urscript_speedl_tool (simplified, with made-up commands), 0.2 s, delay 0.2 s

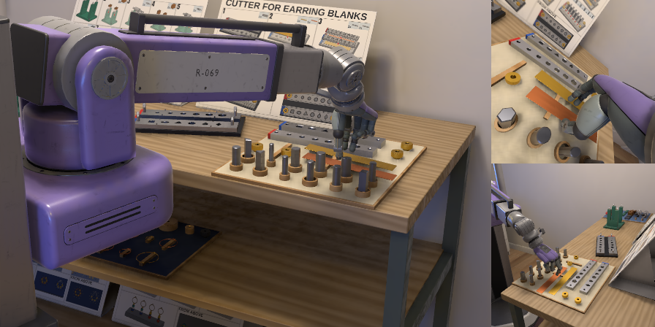R 212 574 1543, -5 100 3, 47 -1 88, 37, tips 15 21 122, 24 73 123, 6 73 123, -9 31 78, -19 32 70. Base. Camera 626, 0 37 93, 100 -1 0

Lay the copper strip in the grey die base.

speedl(in_tool([-0.002, 0.001, 0.046, 0.00, 0.00, 0.00]), a=5)
rq_move(154)
set_thumb([0.000, 0.000, 0.000])
set_index([0.000, 0.000, 0.000])
set_middle([0.000, 0.000, 0.000])
set_ring([0.000, 0.000, 0.000])
set_little([0.000, 0.000, 0.000])
set_base([0.000, 0.000, 0.00])
